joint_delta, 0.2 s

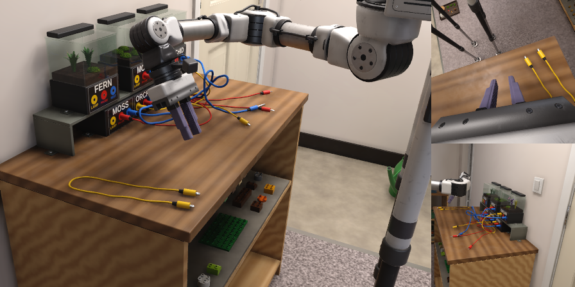R joints 29 88 -86 106 118 -98 -94, 578 210 101, -49 4 -87, 10 100 -1, 24. Torso joints 599. Camera 165 1032 525, 35 -83 -44, -91 -42 5

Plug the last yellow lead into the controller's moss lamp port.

R408488484472476479435500 T502
